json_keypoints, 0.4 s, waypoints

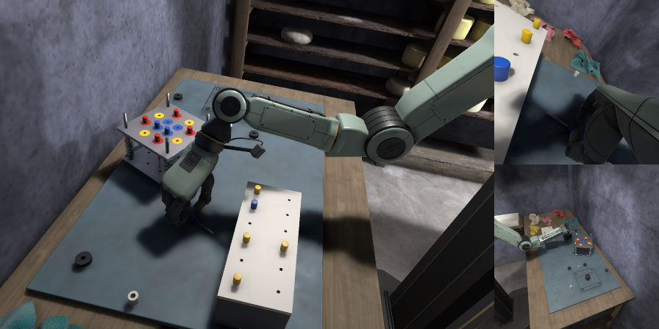R 688 200 907, 0 0 -100, 51 86 0, 10, tips 22 36 128, 23 77 130, 8 52 89, -14 48 80. Base. Camera 547 664 1493, 5 -75 -66, -98 -17 12
{"arm": {"points": [687.9, 199.7, 1027.0, 680.2, 186.9, 907.0, 695.3, 212.7, 907.0], "thumb": [22.3, 35.8, 128.4], "index": [23.4, 77.3, 130.2], "middle": [8.4, 52.4, 89.4], "ring": [-13.6, 48.4, 79.5]}, "base": [0.0, 0.0, 0.000]}

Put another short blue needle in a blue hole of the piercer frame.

{"arm": {"points": [688.1, 199.8, 1067.2, 680.0, 186.4, 947.2, 695.7, 213.2, 947.2], "thumb": [22.4, 36.0, 128.4], "index": [23.4, 77.2, 130.1], "middle": [8.4, 52.5, 89.6], "ring": [-13.6, 48.0, 79.3]}}
